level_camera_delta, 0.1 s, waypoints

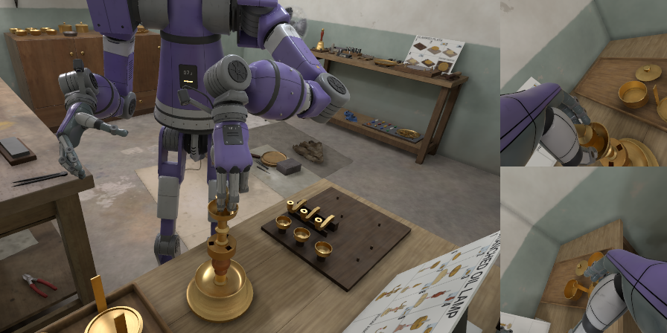R -291 321 614, 84 30 -46, -54 36 -76, 96, tips 15 -12 123, 21 106 124, 4 106 125, -13 107 122. L -26 350 506, -1 100 0, -22 0 97, 34, tips 15 -22 124, 24 -71 125, 6 -71 125, -10 -40 66. Base. Camera 1365, 3 49 87, 100 -7 0

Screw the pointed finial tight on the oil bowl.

R500500500t500500500 L501501500500455499490t500496500i500506500m500506500r500500500 B500500500
